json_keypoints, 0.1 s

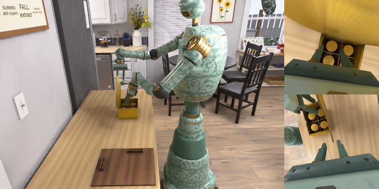R 558 -140 1093, -1 38 -93, 100 5 1, 34. L 489 60 983, 44 2 -90, 11 -99 3, 51. Base. Camera 238 1350 1597, 9 -91 -39, -100 -9 -3
{"right": {"points": [559.6, -185.0, 1204.0, 531.4, -141.1, 1092.7, 584.9, -138.2, 1093.1]}, "left": {"points": [436.5, 57.8, 1090.9, 493.2, 25.2, 984.3, 485.6, 95.4, 982.2]}, "base": [0.0, 0.0, 0.000]}

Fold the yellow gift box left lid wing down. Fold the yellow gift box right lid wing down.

{"right": {"points": [559.6, -184.6, 1204.2, 531.4, -140.7, 1092.9, 584.9, -137.9, 1093.3]}, "left": {"points": [437.2, 69.4, 1110.1, 489.9, 37.3, 1001.7, 476.0, 103.3, 996.5]}}
